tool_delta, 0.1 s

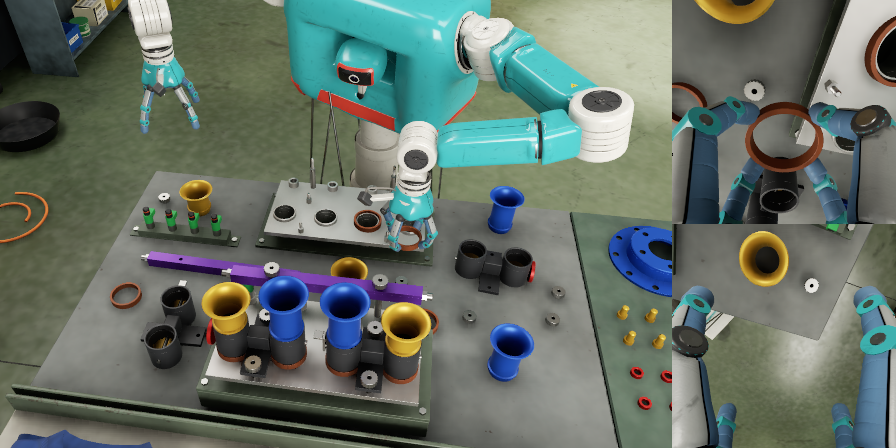R -349 696 1074, -1 100 0, -82 0 58, 126, tips 0 -73 123, 72 0 123, 0 72 123, -72 0 123. L 143 809 817, 1 100 1, -78 0 62, 53, tips 0 34 123, 34 0 123, 0 -32 123, -33 0 123. Base. Camera 916, 0 69 72, 100 0 0

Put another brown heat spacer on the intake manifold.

R500500500t500500500i500500500m500500500r500500500 L504555497500500500485t500484495i478500492m500522492r521501493 B500500500
